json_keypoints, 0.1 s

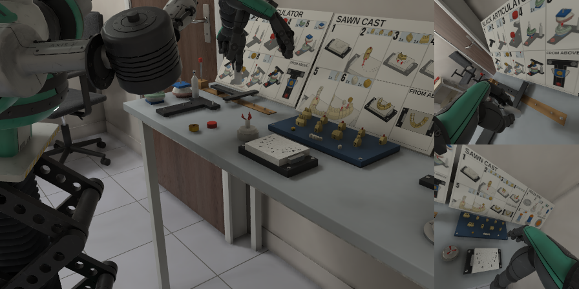R 550 7 240, 0 0 -100, 100 0 0, 96, tips 15 -12 123, 21 106 124, 4 106 125, -13 107 122, -28 104 102. L 545 348 136, 0 -1 -100, -2 -100 1, 14, tips 15 -30 124, 24 -59 126, 6 -60 126, -10 -41 57, -22 -41 52. Base. Camera 400 -904 428, 5 92 -39, 100 -8 -5
{"right": {"points": [550.4, 7.5, 359.8, 492.3, 7.4, 239.8, 608.3, 7.4, 239.7], "thumb": [15.0, -12.0, 123.1], "index": [21.1, 105.6, 124.2], "middle": [4.0, 106.3, 125.3], "ring": [-12.5, 106.7, 121.6], "little": [-28.1, 104.4, 102.2]}, "left": {"points": [544.7, 349.9, 255.5, 544.7, 331.4, 135.8, 545.6, 365.3, 135.3], "thumb": [15.2, -30.4, 124.4], "index": [24.0, -58.8, 126.0], "middle": [6.3, -59.9, 125.5], "ring": [-9.8, -41.2, 56.8], "little": [-21.8, -41.4, 51.7]}, "base": [0.0, 0.0, 0.000]}

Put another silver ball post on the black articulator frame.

{"right": {"points": [550.4, 7.4, 360.1, 492.4, 7.4, 240.1, 608.4, 7.4, 240.1], "thumb": [14.9, -12.0, 123.1]}, "left": {"points": [502.2, 364.2, 239.9, 504.6, 353.4, 119.9, 497.2, 372.2, 119.8], "thumb": [17.5, -47.2, 119.3], "index": [21.9, -49.4, 122.6], "middle": [5.9, -51.7, 122.2], "ring": [-9.8, -41.6, 56.4], "little": [-21.5, -41.5, 51.2]}}
